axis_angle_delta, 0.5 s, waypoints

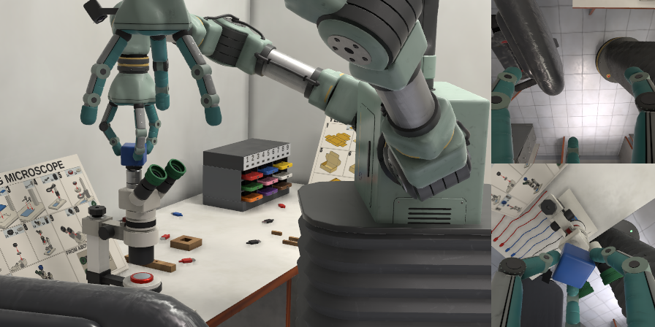R 532 -119 349, 1 -1 -100, -99 13 -1, 46, tips 0 -28 146, 30 17 146, -27 15 147. L 426 421 505, -1 0 -100, 0 -100 0, 142, tips 0 82 147, 71 -41 147, -71 -41 147. Base. Camera 317 1349 638, 0 -98 -21, -100 0 2

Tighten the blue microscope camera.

right position: 0.0 0.0 0.0; rotation: 0.01 -0.01 -1.00 65.5; gripper: 3.1; thumb: 0.0 0.5 -0.2; index: -0.6 -0.2 -0.2; middle: 0.7 -0.5 -0.2
left position: 0.0 0.0 0.0; rotation: -0.35 -0.93 -0.01 0.4
base: 0.0 0.1 0.0
